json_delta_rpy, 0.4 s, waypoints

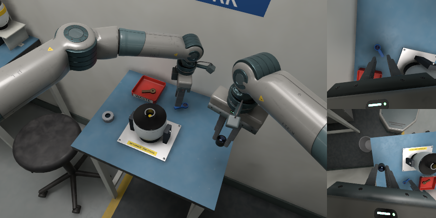R 612 -169 206, 0 0 -100, 0 100 0, 26. L 762 73 59, -3 5 -100, -83 -56 -1, 40. Base. Camera 240 -208 766, 50 34 -80, 60 -80 4

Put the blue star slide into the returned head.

{"right": {"position": {"x": 0.2, "y": -0.2, "z": -0.1}, "rotation": {"roll": -0.1, "pitch": 0.0, "yaw": 0.0}, "grip": 0.15}, "left": {"position": {"x": -1.2, "y": 0.0, "z": -19.3}, "rotation": {"roll": -2.9, "pitch": -1.7, "yaw": 21.4}}, "base": {"forward": -0.1, "left": 0.0, "turn_left": 0.0}}
